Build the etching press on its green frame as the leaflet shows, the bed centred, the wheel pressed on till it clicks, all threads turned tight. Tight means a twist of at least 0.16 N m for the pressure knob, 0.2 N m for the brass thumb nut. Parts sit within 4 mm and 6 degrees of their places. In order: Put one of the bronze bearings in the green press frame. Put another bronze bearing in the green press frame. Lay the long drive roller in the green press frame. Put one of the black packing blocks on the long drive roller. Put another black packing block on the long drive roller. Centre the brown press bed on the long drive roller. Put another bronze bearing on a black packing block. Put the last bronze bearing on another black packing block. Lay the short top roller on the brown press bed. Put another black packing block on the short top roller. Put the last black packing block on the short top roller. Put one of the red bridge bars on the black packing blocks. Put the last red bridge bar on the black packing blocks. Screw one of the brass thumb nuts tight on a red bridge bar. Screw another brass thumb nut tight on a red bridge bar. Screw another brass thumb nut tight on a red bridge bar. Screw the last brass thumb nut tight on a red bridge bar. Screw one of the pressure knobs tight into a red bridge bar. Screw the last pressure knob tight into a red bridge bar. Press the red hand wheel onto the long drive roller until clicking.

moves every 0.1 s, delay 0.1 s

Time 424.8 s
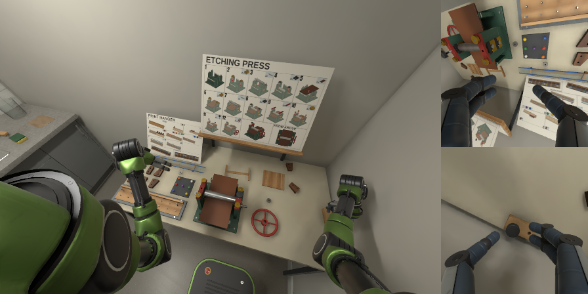C550 R649718313499600500469499595048t500467645i512532647m488531646e587648263 L432667357547586520418533547060t500539645i512462646m488463646e445660269

R507505497500504499500
hold
hold
hold
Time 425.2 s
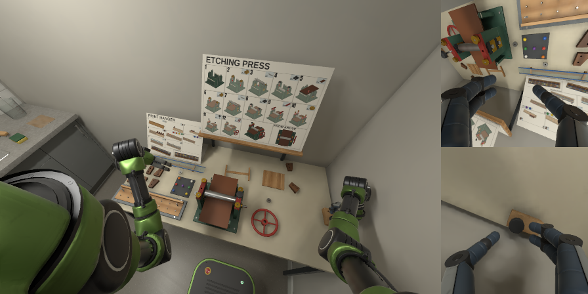C550 R652720312500600500474500597048t500467645i512532647m488531646e592645265 L432667357547586520418533547060t500539645i512462646m488463646e445660269

hold
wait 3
R498499500
hold
hold
